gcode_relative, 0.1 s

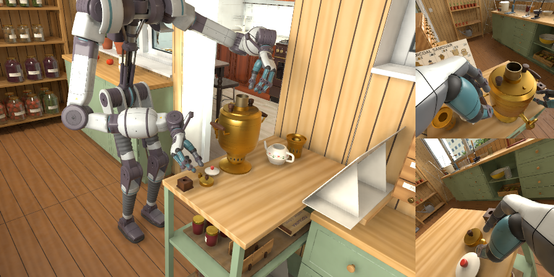R 603 -141 45, 80 16 -57, 20 -98 0, 19, tips 21 30 153, 22 86 155, 8 54 93. L 637 187 334, -15 -41 -90, -94 33 0, 31, tips 21 -32 154, 34 -84 155, 9 -84 155. Base. Camera 1365 -955 708, -59 68 -43, 74 67 5

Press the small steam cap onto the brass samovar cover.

T1 G91 G1 X4.4 Y1.0 Z-6.4 A0.0 B0.0 C0.0 S9.1
T1 M100 (thumb) 1.1 8.7 -2.0
T1 M100 (index) 2.0 -8.4 -1.8
T1 M100 (middle) 0.1 -0.5 -2.0
